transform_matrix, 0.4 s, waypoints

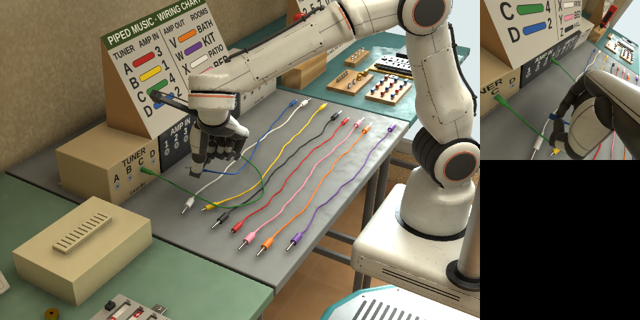R 532 254 70, 18 12 -98, 24 -97 -8, 0, tips 24 49 155, 27 74 157, 9 63 90, -14 61 80, -31 59 73. Base. Camera -146 1181 800, 45 -73 -52, -85 -53 0
matrix: 0.954 0.244 0.176 0.532 0.225 -0.967 0.123 0.254 0.200 -0.078 -0.977 0.070; gripper: 0.000; thumb: 0.024 0.049 0.155; index: 0.027 0.074 0.157; middle: 0.009 0.063 0.090; ring: -0.014 0.061 0.080; little: -0.031 0.059 0.073
base: 0.000 0.000 0.000

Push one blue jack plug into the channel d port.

matrix: 0.982 0.013 0.187 0.535 -0.004 -0.996 0.094 0.256 0.187 -0.093 -0.978 0.063; thumb: 0.026 0.063 0.149; index: 0.029 0.061 0.149
